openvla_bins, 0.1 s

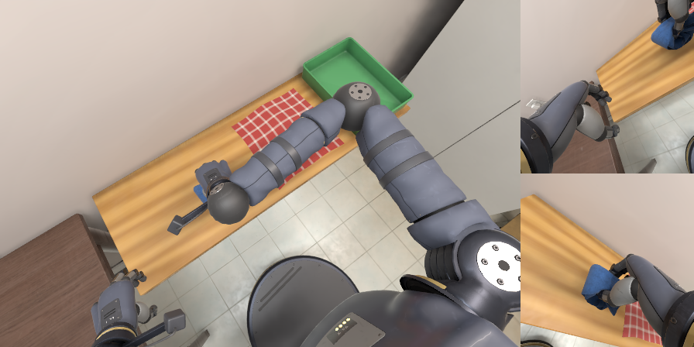R -118 41 670, 1 34 94, -50 -81 30, 15, tips 20 32 125, 21 64 127, 4 62 126, -10 40 66, -21 39 59. L -241 253 546, 1 35 94, 58 76 -29, 50, tips 15 -14 124, 24 -79 126, 6 -79 125, -10 -40 66, -21 -40 59. Base. Camera 751, -1 -34 -94

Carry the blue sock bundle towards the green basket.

143 119 127 126 123 113 36 128 128 128 128 128 128 128 128 128 128 128 128 128 128 128 128 128 128 128 128 128 134 128 128 128 128 128 128 128 128 128 128 128 128 128 128 128 128 128 128
